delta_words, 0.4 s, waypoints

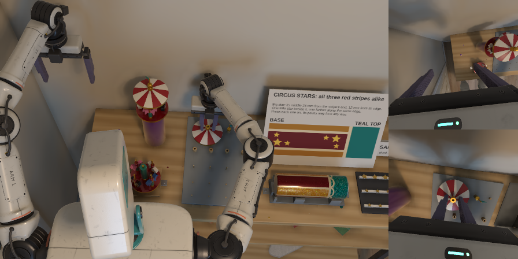R 88 1430 860, 0 100 0, 100 0 -6, 32. L -349 1086 818, 0 100 0, 100 0 -2, 128. Base. Camera 1483, 2 86 51, 100 -3 0

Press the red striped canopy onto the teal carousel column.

R right 0 tipaway 0 close 32 B500500500
